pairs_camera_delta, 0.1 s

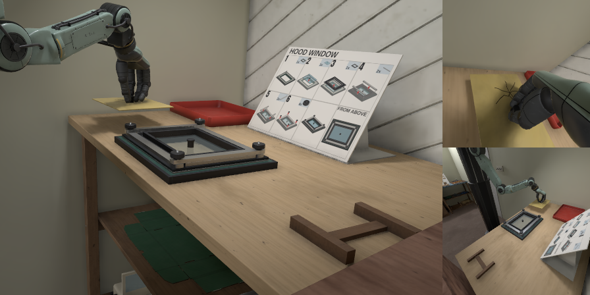R -285 -160 1280, -5 96 27, 25 -25 93, 8, tips 19 40 148, 27 67 151, 5 67 150, -16 61 146. Base. Camera 283, 5 -96 -26

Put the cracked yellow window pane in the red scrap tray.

position x=+1 y=-11 z=-3 rotation rx=-0.2 ry=-0.1 rz=+0.2 grip=-8 thumb thumb_x=+1 thumb_y=+9 thumb_z=-2 index index_x=-1 index_y=-7 index_z=-3 middle middle_x=+0 middle_y=-2 middle_z=-1 ring ring_x=+0 ring_y=+0 ring_z=+0 | base forward=+0 left=+0 turn_left=+0.0
